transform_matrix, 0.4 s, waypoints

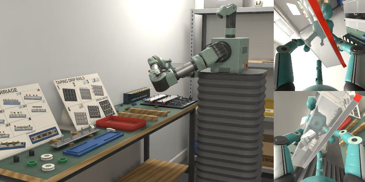R 481 -65 248, -13 97 21, -4 20 -98, 90, tips 0 -56 147, 44 27 147, -44 26 147. L 504 -59 278, 17 -97 -17, -3 17 -98, 89, tips 0 55 147, 44 -27 147, -43 -27 147. Base. Camera -527 2274 505, 46 -87 -16, -88 -47 0
right matrix: 0.991 -0.038 -0.127 0.481 0.133 0.205 0.970 -0.065 -0.011 -0.978 0.208 0.248; gripper: 0.090; thumb: 0.000 -0.056 0.147; index: 0.044 0.027 0.147; middle: -0.044 0.026 0.147
left matrix: -0.984 -0.032 0.172 0.504 -0.175 0.171 -0.970 -0.059 0.002 -0.985 -0.173 0.278; gripper: 0.089; thumb: 0.000 0.055 0.147; index: 0.044 -0.027 0.147; middle: -0.043 -0.027 0.147
base: 0.000 0.000 0.000

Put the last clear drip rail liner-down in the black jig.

right matrix: 0.991 -0.038 -0.128 0.481 0.133 0.205 0.970 -0.065 -0.011 -0.978 0.208 0.248; gripper: 0.074; thumb: 0.000 -0.053 0.147; index: 0.039 0.023 0.146; middle: -0.040 0.023 0.146
left matrix: -0.985 -0.032 0.172 0.504 -0.175 0.171 -0.970 -0.059 0.001 -0.985 -0.174 0.278; gripper: 0.099; thumb: 0.000 0.059 0.147; index: 0.051 -0.030 0.147; middle: -0.051 -0.030 0.147
